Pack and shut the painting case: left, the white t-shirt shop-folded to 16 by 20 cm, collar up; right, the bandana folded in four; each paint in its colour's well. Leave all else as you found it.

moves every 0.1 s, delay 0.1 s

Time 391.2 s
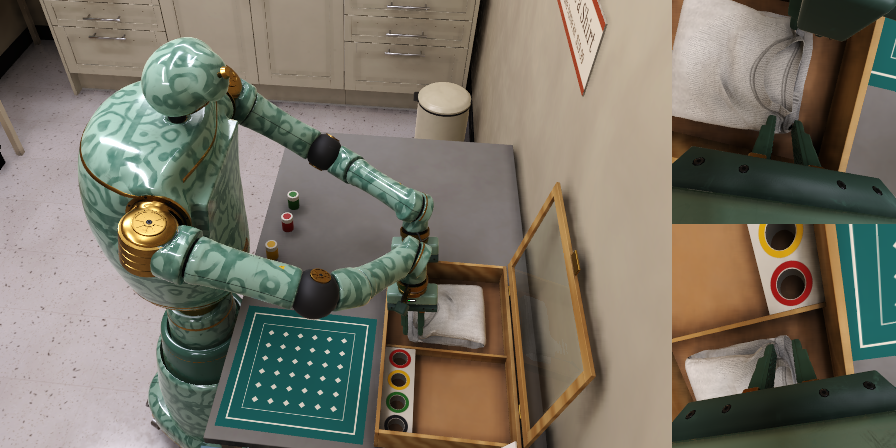C547 R543814456507598479401510513023e488735422 L547814487506594466401511513023e491762556

R492490502505499501500 L492490501503500502500
R495484501505500499500 L495484500502500500500
R497478500504500497500 L498477500502500497500
R497472498505500494500 L499471503502500494500
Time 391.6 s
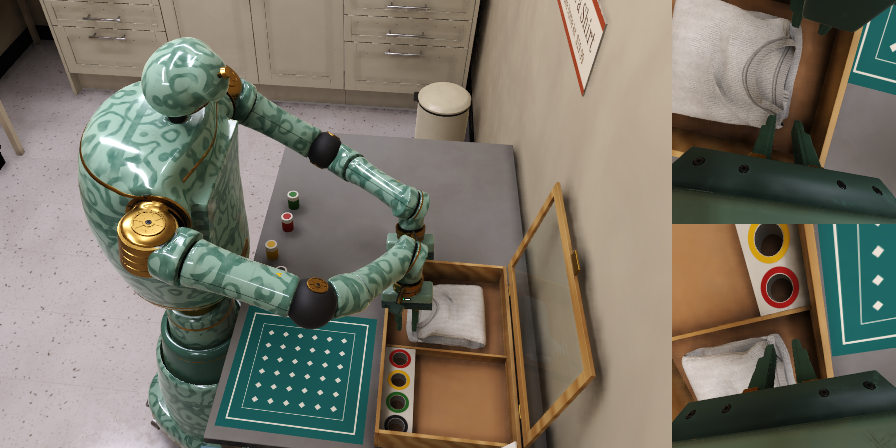C547 R540810456507599486401508513023e487732415 L544810487505595470401509513023e492761557

R496467496506499491503 L498466506501500491503
R493464493506499490500 L495464508500500491500
R491465492507498490500 L493465510499500491500
R490470491507498491500 L493470511499500492500
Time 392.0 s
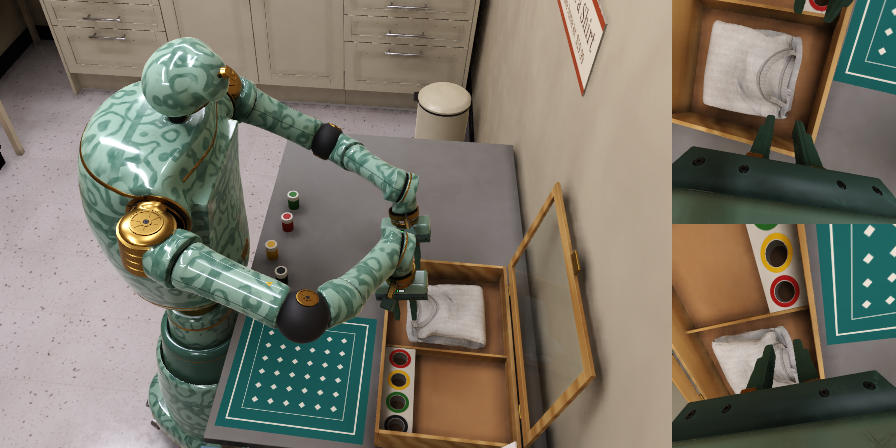C547 R538796455519598494403520513026e483725402 L543796490516595472403520513026e494758564

R491476491506498493500 L494475510499500494500
R494483494504499495500 L496482508499500496500
R497489496502499497500 L498489505500500497500
R499495498501500499500 L499496503
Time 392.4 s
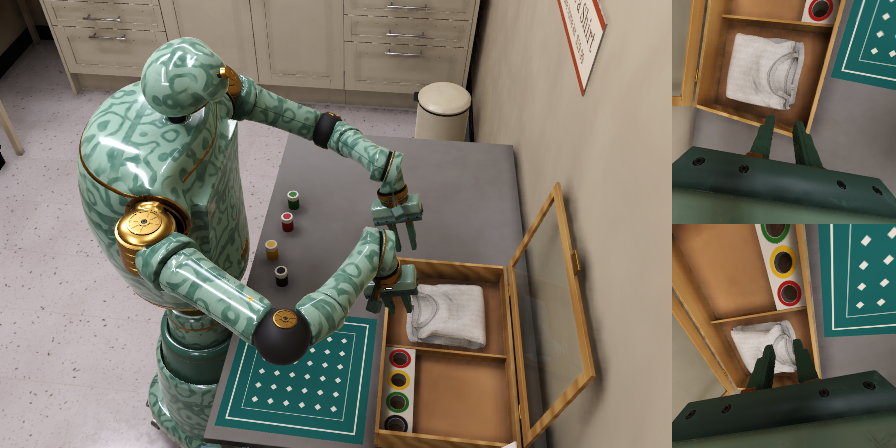C547 R535785451531595504405530512026e476721390 L540785494525592470405530512026e494756572

hold
R499500500
hold
hold
B499496500
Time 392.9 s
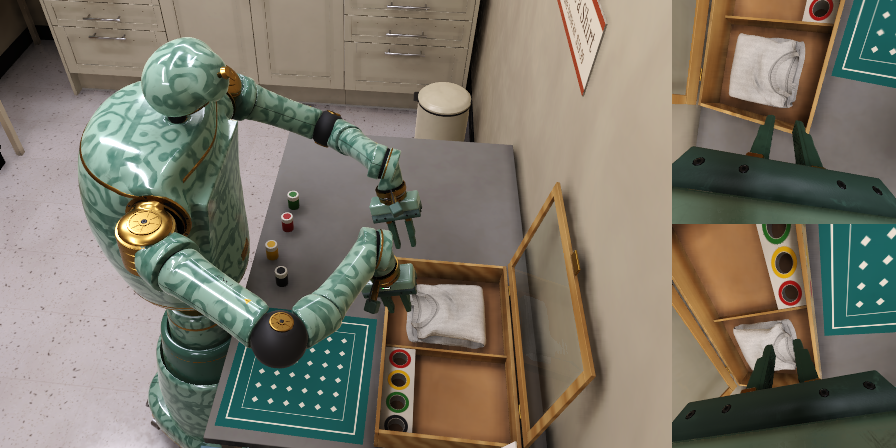C547 R535784451532595505406531513026e475721389 L540784495527592471406531512026e494756572

B496488500
B493480499
B490473499
B488466499
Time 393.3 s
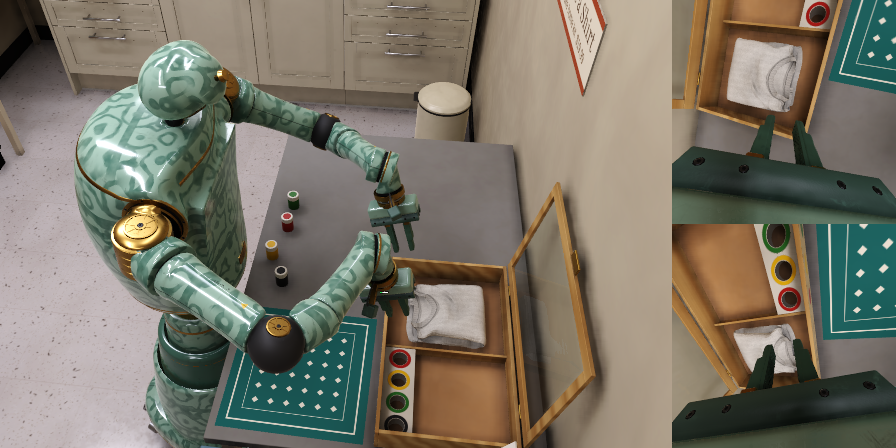C547 R533784446531595504406531513026e473721384 L538784490526592470406531512026e492756568

B486460499
B485457498
B485455498
B484454498
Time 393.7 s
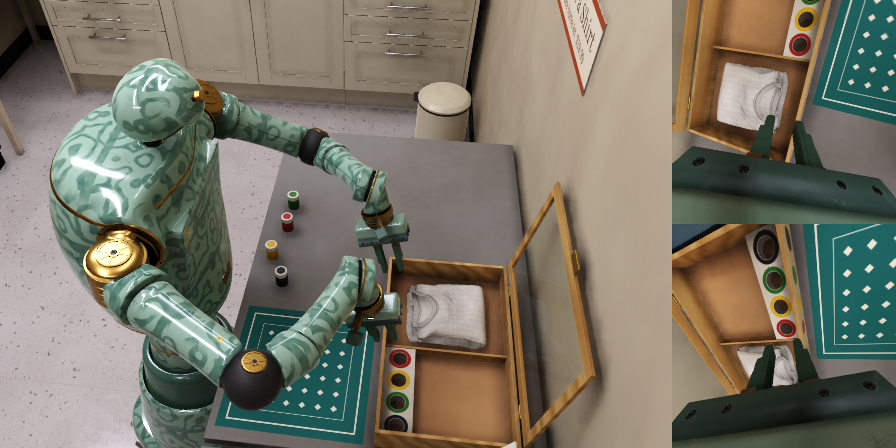C547 R524784430532595504406531513026e465721368 L530784474526592470406531513026e484756552

B484454499
B485456499
B486460499
B488465498
